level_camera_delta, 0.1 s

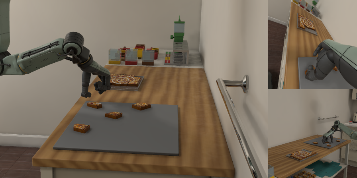R -148 471 1608, 1 100 1, 65 -1 76, 27, tips 22 24 129, 22 89 131, 8 52 90, -13 49 80. Base. Camera 513, 0 26 96, 100 -1 0

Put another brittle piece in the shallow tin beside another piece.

R498504476499496501501t500501500i500500500m500500500r500500500 B500500500
